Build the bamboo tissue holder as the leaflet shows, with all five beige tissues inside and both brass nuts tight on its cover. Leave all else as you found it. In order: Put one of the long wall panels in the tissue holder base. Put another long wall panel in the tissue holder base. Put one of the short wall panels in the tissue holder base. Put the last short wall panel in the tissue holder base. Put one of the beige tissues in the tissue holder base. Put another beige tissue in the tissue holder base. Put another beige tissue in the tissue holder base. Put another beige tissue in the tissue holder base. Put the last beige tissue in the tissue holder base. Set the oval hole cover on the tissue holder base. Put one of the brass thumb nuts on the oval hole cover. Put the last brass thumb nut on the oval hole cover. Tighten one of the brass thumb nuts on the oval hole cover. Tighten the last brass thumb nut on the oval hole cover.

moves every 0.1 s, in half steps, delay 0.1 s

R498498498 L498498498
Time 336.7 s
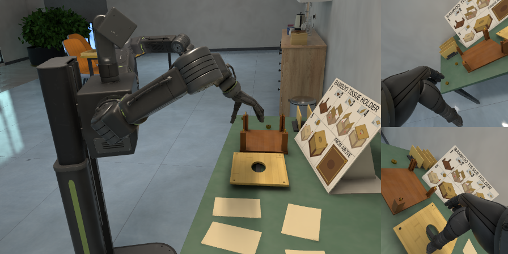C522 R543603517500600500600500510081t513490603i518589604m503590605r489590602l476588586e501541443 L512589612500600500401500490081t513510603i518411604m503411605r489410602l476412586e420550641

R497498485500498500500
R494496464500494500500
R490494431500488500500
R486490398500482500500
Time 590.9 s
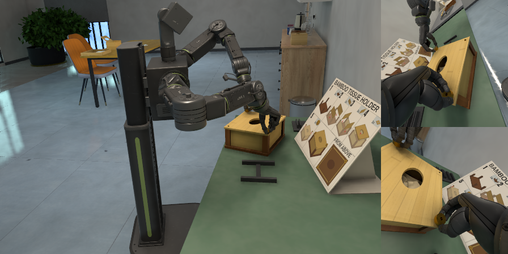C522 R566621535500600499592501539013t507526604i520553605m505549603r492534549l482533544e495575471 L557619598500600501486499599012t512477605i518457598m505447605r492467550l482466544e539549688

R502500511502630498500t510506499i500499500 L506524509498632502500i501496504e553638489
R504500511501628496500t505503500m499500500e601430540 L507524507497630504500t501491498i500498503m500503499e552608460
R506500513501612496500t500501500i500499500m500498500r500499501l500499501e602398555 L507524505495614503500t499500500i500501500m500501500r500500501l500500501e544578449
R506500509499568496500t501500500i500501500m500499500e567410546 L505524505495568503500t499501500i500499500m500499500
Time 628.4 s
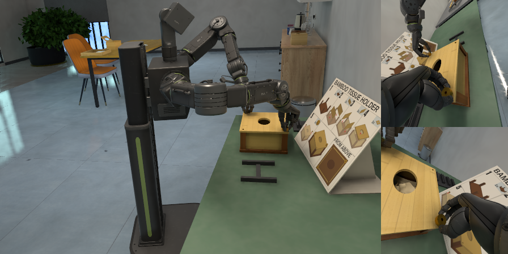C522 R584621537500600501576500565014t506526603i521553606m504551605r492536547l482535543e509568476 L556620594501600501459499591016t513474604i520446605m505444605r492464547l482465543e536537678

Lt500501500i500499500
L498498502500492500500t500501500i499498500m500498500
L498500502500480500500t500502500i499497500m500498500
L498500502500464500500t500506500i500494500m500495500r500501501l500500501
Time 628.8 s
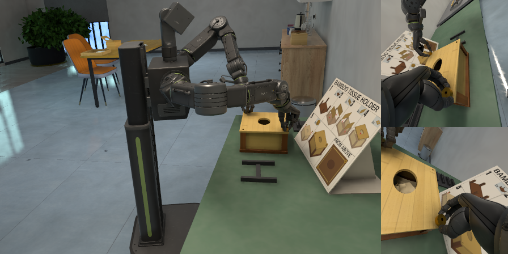C522 R584621537500600501576500565014t506526603i521553606m504551605r492536547l482535543e509568476 L556620594500600501457499590021t514477604i520444605m505442605r492464547l482465543e537537678

L498500502498438500500t499506500
L498498502498418498500m500498500r500501505l500502504
L500498500498402498500r500501504l500501503e521504451
L500496500498398498500t500497500i500502500m500502500r500501507l501502506
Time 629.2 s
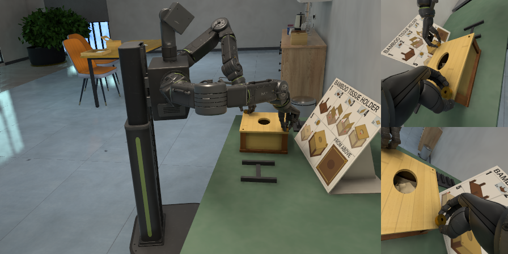C522 R584621537500600501576500565014t506526603i521553606m504551605r492536547l482535543e509568476 L556621594499600501425499567031t513482604i520439605m505438605r492466551l482466546e539539676

L500498500498410498500t500495500i500508500m500508500
L500498500499426496500i500509500m500510500
L500498502500452498500t500496500i500505500m500505500
L498498502500474498500t500497500i499500500m500499500
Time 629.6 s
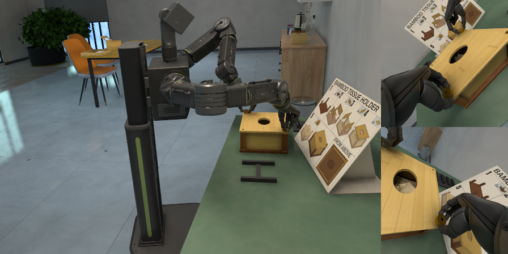C522 R584621537500600501576500565014t506526603i521553606m504551605r492536547l482535543e509568476 L556620594500600500404500529020t513478604i520446605m505445606r492466556l482468550e541538666

Lt500501500i499501500m500502499
Lt501491498i499506499m500507498r500500499l500500499
Lt502482494i499511497m499512496r500500497l500500498
Lt502482494
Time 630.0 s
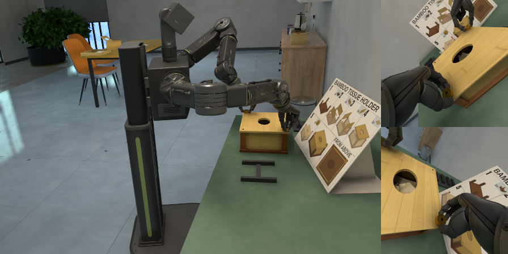C522 R584621537500600501576500565014t506526603i521553606m504551605r492536547l482535543e509568476 L556620594500600501403500525018t513477604i520446606m506445605r492466555l482468550e542538665

L497500504500504500500t502479493i498511496m499512495l501500498
L498498502500518500500i498511496m500512495r500500498l501499498e498498514
L498498502500532500500t502477491i498513495m500514494r500500498
L497498504500546500500t502476490i498514495r500500498l500500498
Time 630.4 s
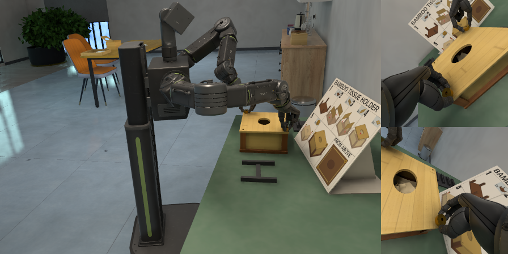C522 R584621537500600501576500565014t506526603i521553606m504551605r492536547l482535543e509568476 L556620594500600501405500532016t513476604i520448605m505446605r492466552l483467547e541538666

L497498504500552500500r500500498l500500498
L497498504500554500500r500500498e492508547
L497498504500556500500r500500498l500500498
L498498502498556500500
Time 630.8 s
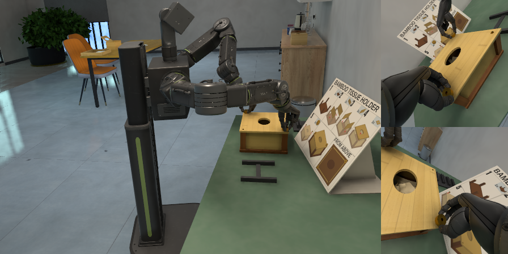C522 R584621537500600501576500565014t506526603i521553606m504551605r492536547l482535543e509568476 L556620594500600501416500554015t515475604i521448605m505446605r492466550l483467545e541539672

L498498502498556500500
L498498502498556500500t498477491r499499499l500499499e487496526
L498498502500556500500
L498498502500556500500
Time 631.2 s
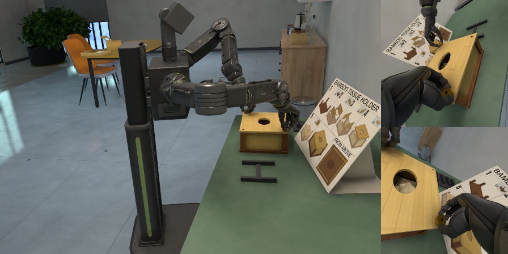C522 R584621537500600501576500565014t506526603i521553606m504551605r492536547l482535543e509568476 L556620594500600501435500576015t516475604i521448605m505447605r492466548l482466543e539540677

L497498504500552500500
L500498502498538500500t497478492i497513496r500499499l500499500
hold
L498498502500510500500
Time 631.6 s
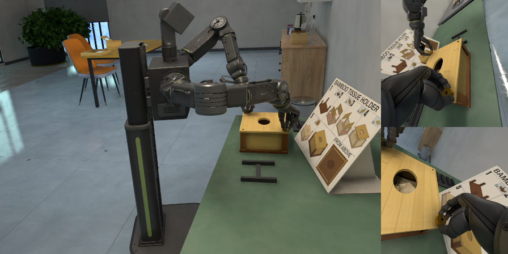C522 R584621537500600501576500565014t506526603i521553606m504551605r492536547l482535543e509568476 L556620594500600501457500590015t516475604i521448605m505447605r491465548l482465543e537537678

Lt495479492i498512496m500510496r500499499
Lt494481493i498511496
L498500502t493482493i498510496m500509496
Lt493483494
